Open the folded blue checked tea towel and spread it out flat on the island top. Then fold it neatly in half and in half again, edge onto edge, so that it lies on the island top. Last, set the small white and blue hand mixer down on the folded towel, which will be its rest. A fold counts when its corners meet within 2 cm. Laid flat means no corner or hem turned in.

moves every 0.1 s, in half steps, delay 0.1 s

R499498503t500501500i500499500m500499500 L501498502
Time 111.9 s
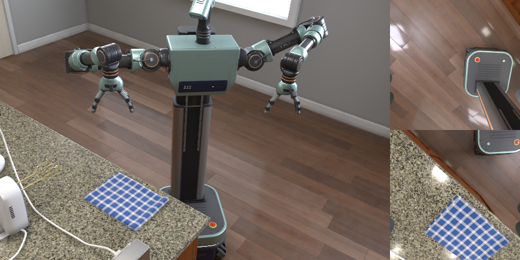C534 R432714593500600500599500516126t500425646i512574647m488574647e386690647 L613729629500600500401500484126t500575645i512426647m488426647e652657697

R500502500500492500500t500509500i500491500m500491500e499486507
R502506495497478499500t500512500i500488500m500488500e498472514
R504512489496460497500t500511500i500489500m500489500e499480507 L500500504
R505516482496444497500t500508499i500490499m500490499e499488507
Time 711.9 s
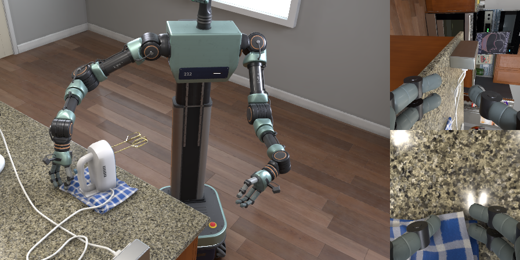C534 R384781552497594466418517555029t500476646i512523647m488522646e393711650 L559757516428524434480403486028t500523645i512478646m488478646e589736633

R498494501497500499500
R496490502m500504501
R495484503
R496478502m500501500
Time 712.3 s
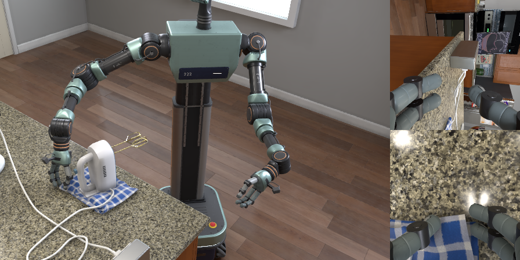C534 R383780551497594466418518555031t500476646i512523647m488525648e392709650 L559757516428524434480403486028t500523645i512478646m488478646e589736633

R495472498m500498499
R491464491
R489458481
R486452471
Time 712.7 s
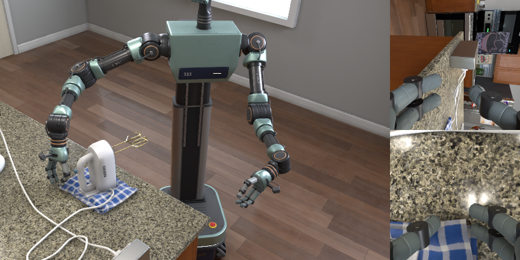C534 R381774549497594465418518555030t500476646i512523647m488524647e391706649 L559757516428524434480403486028t500523645i512478646m488478646e589737633

R484448463
R484448459
R486454462
R492470479
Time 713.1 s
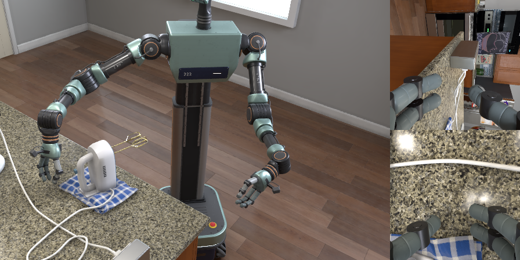C534 R378764541498594465418518555030t500476646i512523647m488524647e395710641 L559757516428524434480403486028t500523645i512478646m488478646e589737633

R499486494
hold
hold
hold
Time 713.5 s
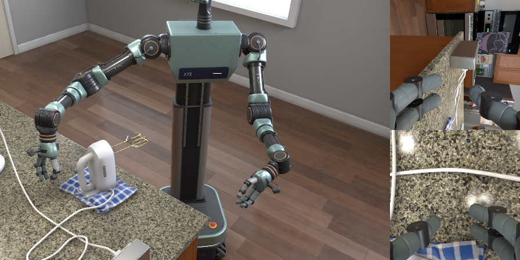C534 R377761539497594466418518555030t500476646i512523647m488524647e397711637 L559757516428524434480403486028t500523645i512478646m488478646e589737633

hold
R499484503t500492500i500508500m500508500 Lt500509500i500491500m500491500
R495472503t500483500i500517500m500516500 Lt500517500i500483500m500483500
R493462503501502502500t500476500i500524500m500523500 Lt500524500i500476500m500476500
R494460505t500474500i500527500m500526500 Lt500526500i500473500m500473500
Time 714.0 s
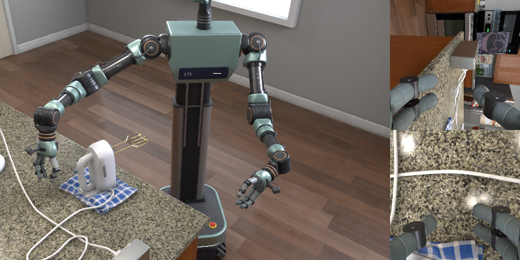C534 R376759539497594465418518555044t500469646i512530647m488530647e397709637 L559757516428524434480403486043t500531646i512471647m488471647e589737633

R494458505t500476500i500528500m500526500 Lt500525500i500472500m500472500
R492458506t500473499i500528499m500528499 Lt500528499i500472499m500473499
R491458504i500516500m500517500 Lt500520500i500484500m500484500
R494458505t500489499i500510499m500511499 Li500489499m500489499
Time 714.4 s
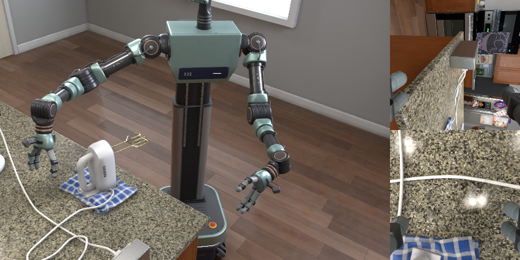C534 R374750539496594466419517556109t500437646i512564647m488563648e395706636 L559757516428524434480403486109t500563646i512437647m488437647e589737633

R494458505
R492458506t500498500 Lt500501500
R491458504m500501500
R493458503
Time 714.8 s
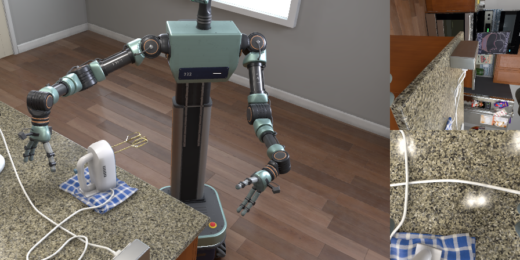C534 R372742539496594466419517556126t500426645i512573647m488573647e394702635 L559757516428524434480403486126t500575646i512426646m488426646e589737633

R494460505
R494460505
R494458505
R494460505
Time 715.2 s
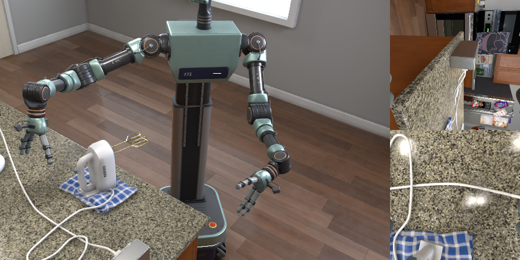C534 R370734539496594466419517556126t500424645i512574647m488574647e394700633 L559757516428524434480403486126t500575646i512426646m488426646e589737633

R494466505
R495472504
hold
hold
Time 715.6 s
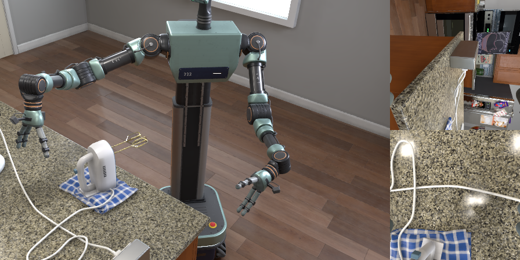C534 R368727540496594466419517556126t500424645i512574647m488574647e395698631 L559757516428524434480403486126t500575646i512426646m488426646e589737633

R502498504
hold
hold
hold
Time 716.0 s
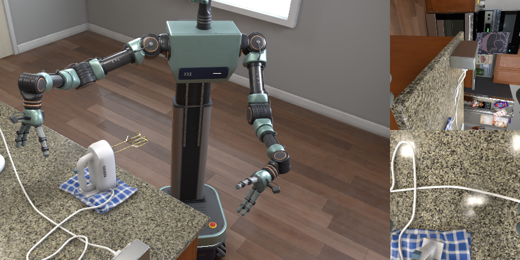C534 R368726539496594466419517556126t500424645i512574647m488574647e395698631 L559757516428524434480403486126t500575646i512426646m488426646e589737633

hold
hold
hold
hold
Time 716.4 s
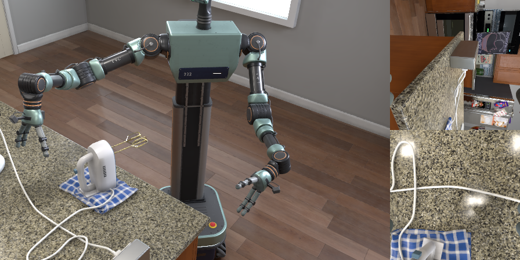C534 R368726539496594466419517556126t500424645i512574647m488574647e395698631 L559757516428524434480403486126t500575646i512426646m488426646e589737633

done
